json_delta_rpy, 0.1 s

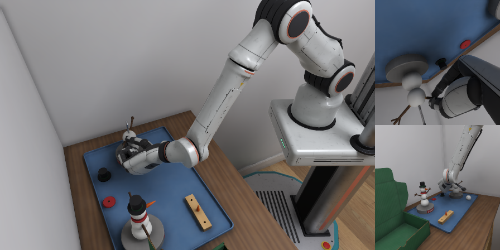R 737 87 133, 63 -77 -5, 53 48 -70, 0, tips 22 53 176, 23 76 178, 9 64 89, -14 61 80, -31 59 72. Base. Camera 544 743 814, -2 -74 -67, -100 2 1

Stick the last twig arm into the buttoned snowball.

{"arm": {"position": {"x": -0.4, "y": -0.2, "z": -0.5}, "rotation": {"roll": 0.0, "pitch": 0.0, "yaw": 1.1}}}
